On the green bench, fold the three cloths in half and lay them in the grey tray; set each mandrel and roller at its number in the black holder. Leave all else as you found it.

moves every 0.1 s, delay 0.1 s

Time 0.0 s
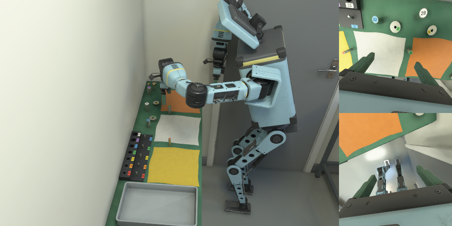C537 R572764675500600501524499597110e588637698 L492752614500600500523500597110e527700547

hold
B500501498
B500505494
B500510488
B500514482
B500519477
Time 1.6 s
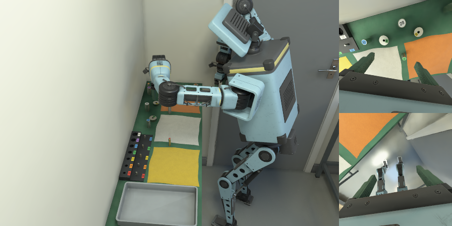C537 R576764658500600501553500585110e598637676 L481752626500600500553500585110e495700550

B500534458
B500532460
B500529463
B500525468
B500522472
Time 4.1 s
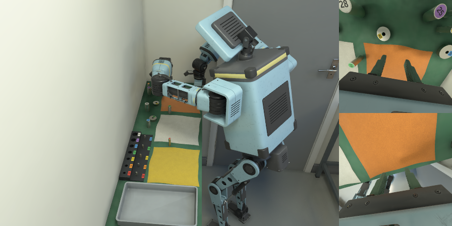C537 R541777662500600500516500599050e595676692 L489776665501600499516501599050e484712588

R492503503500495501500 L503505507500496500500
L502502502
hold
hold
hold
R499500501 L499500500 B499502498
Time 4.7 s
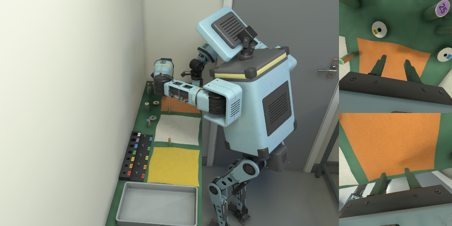C537 R538778663500600500510500599050e594679692 L491778668500600500510500599050e487714592

R498500502500499500500 L498500500500499501500 B498504495
R497500502500498500500 L497500499500498500500 B498507491
R496500503500498500500 L496499499501497500500 B497509489
R496500504500498500500 L495500499500497500500 B496511486
R496500504500497500500 L495500499500497500500 B495512485
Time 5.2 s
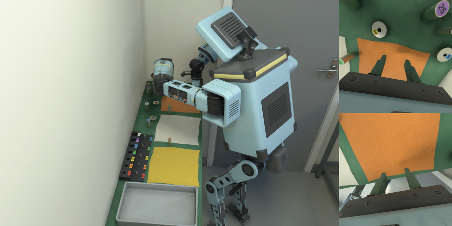C537 R538778663500600500510500599050e596680689 L490778668500600500510500600050e486714592

R495499505500496500500 L495500500500497500500 B495513484
R495499505500496500500 L494500500500497500500 B495513483
R495500505500497500500 L495500500500497500500 B495513484
R495501505501497500500 L496500500500497500500 B495512485
R496500504 L496500499500497500500 B496510487
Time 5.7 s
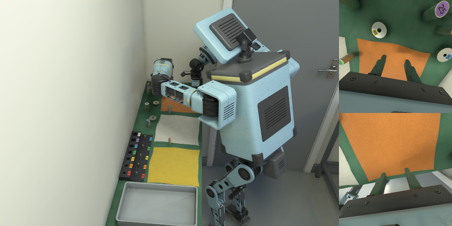C537 R538778663500600499510501599050e599682684 L490778668500600500510500599050e484714592

R498500503500498500500 L497500499 B497508490
R499500503 L498500501500499500500 B498505494
R499500502 L499500501500499500500 B499502497
hold
hold
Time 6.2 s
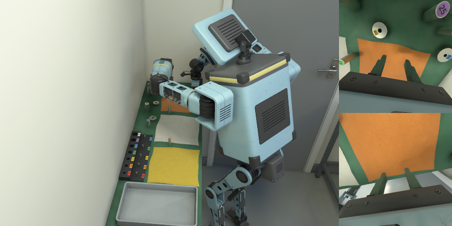C537 R538778663500600500510500599050e601683681 L490778668500600500510500599050e483714592

hold
R500501500 L500501500
R501507501e502510504 L500507500
R501514503e503519507 L500514500
R501518504 L500518500
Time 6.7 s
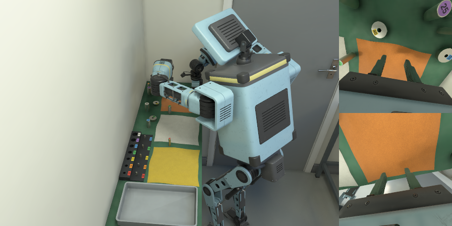C537 R538780663500600500510500599050e601684681 L490780668500600500510500599050e483714592

R501518504 L500518501
R501516503 L500516500
R501514501 L500514500
R501510501 L500511500
R501508501e502510503 L501508500
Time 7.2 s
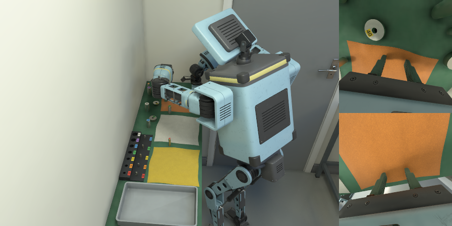C537 R539790665500600500510500599050e600692683 L490790668500600500510500599050e485720593

R500506500e503510503 L500505500
R500504500e503509503 L500503500
R500504500 L500503500
hold
hold
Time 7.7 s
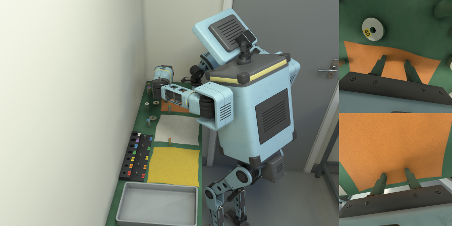C537 R539791665500600501511499599050e601696684 L490791668500600500510500599050e485720593

R500503500499500500494 L500503500500500500495
R500502500499500500490 L500503500500500500490
R500502500499500500490
hold
R500502498499500501497 L500502500500500499496
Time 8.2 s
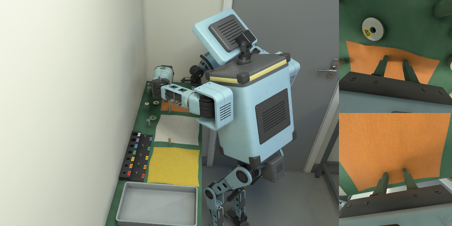C537 R539791665500600501510499599040e601696684 L490791668499600500510500599041e485720593

hold
R500502499499500500500
hold
R500502498499500500495 L500503500500500500495
hold
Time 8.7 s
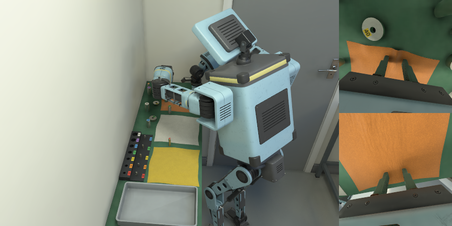C537 R539791665500600501511499599033e602696684 L490791668500600500510500599033e485720593

hold
hold
R500502498499500500496 L500503500500500500496
hold
hold
hold
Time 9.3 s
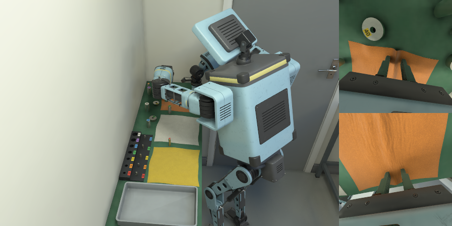C537 R539791665500600501510499599029e602696684 L491791668500600500510500599030e485720593

R500502499499500500495 L499503500500500499494
hold
L499503500500500500500
hold
R500502499500500500496 L500503500500500500496
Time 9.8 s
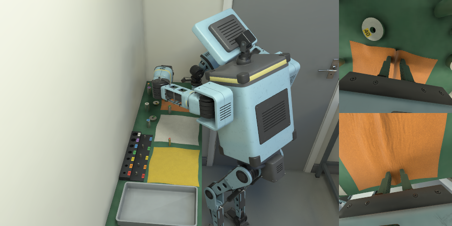C537 R539791665500600500510500599025e602696684 L490791668500600500510500599025e485720593

hold
hold
hold
R500502499499500499496 L499503500500500500495
hold
hold
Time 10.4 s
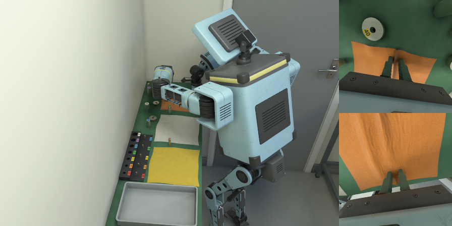C537 R539791665500600501510499599018e601696684 L490791668500600500510500599018e485720593

hold
R500502499499500500495 L500503500500500500495
hold
hold
hold
R500502499500500500494 L499503500500500499495
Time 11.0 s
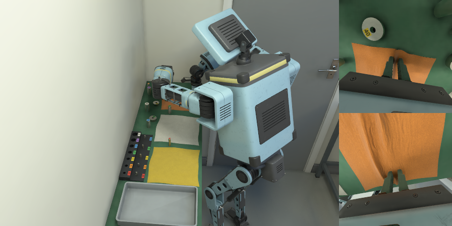C537 R539791665500600500511500599014e601696684 L491791668500600500510500599013e485720593

hold
L499503500500500500500
hold
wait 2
R500500500500500500505 L500500500
hold
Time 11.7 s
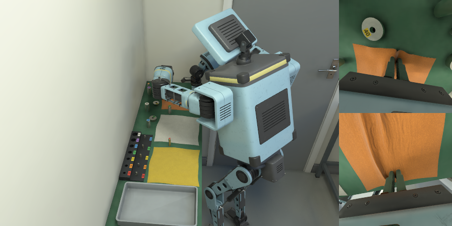C537 R539791665500600501511499599007e601696684 L491791668500600500510500599008e485720593

hold
R500500500500500500497
hold
hold
R500501500
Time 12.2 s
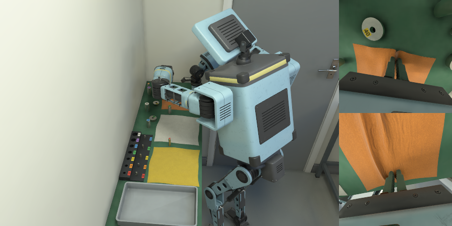C537 R539790665500600501511499599008e601696684 L491791668500600500510500599007e485720593

hold
R500501500500500500495 L500501500500500500495
R500502500499500500500 L500502500
hold
hold
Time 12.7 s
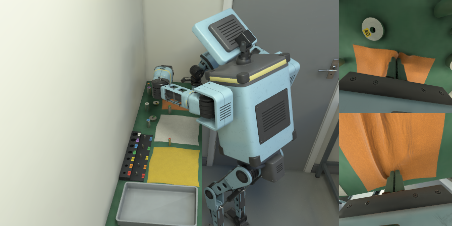C537 R539791665500600500511500599002e602696684 L491791668500600500510500599003e485720593

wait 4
R500499500 L500499500
R500496500 L500496500
R500491500 L499490501
R500487500 L500486500
R501486500 L500486500
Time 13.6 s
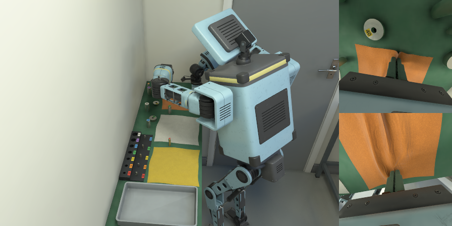C537 R539788665500600500511500599002e602695684 L490788668500600500510500599002e484719593

R501486500 L500487500
R500486500 L500486500
R500487500 L500487500
R500490500 L499490500
R500492500 L499492500
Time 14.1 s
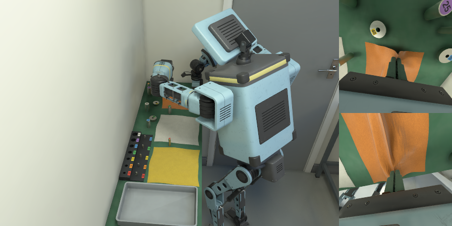C537 R539780665499600500511500599002e604690685 L491780668500600500510500599002e483715592

hold
L500499500
hold
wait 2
R500493500 L500493500
R500485500 L500485500
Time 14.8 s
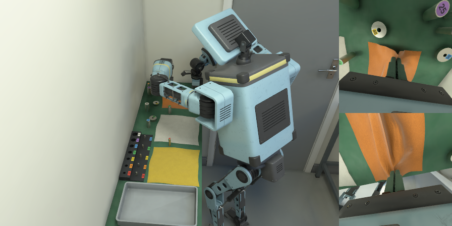C537 R539779665500600500511500599002e605689685 L490779668500600500510500599002e483714592

R501479500 L500479500
R501477500e504485498 L500477499
R499474499e503484497 L499474499
R498473498e503486497 L498473498
R497472497e502485496 L496472497
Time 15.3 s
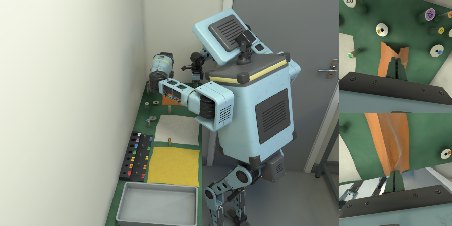C537 R539767665499600500511500599002e607683684 L490767668500600500510500599002e481708591

R496471495 L495471495
R494471492500499499500 L493472492
R491469492 L490469492
R491472491 L491472491
R492475491 L491474492
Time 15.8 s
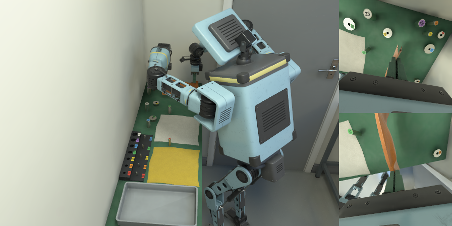C537 R535751662500600500510500599002e607675681 L487751665500600500510500599002e479700588

R493477493 L492477493
R494481494e495489492 L494481494
R497490497 L496489496
R499497499
hold
